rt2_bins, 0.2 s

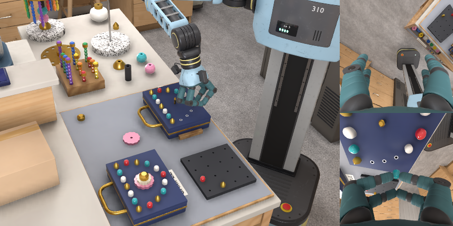R 427 -204 93, 14 32 -94, -92 40 0, 8, tips 19 -12 109, 19 12 109, -19 6 108, -19 -6 108. L 473 233 343, 0 0 -100, 0 -100 0, 112, tips 19 66 131, 19 -66 131, -19 -66 131, -19 66 131. Base. Camera 1408 128 920, -71 -31 -64, -42 90 3

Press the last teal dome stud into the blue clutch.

0 127 126 119 128 128 128 255 128 128 128 128 128 128 128 129 129 128 127 129 128 128 128 128 128 128 0 128 128 128 128 128 128 128 128 128 128 128 128 128 128 128
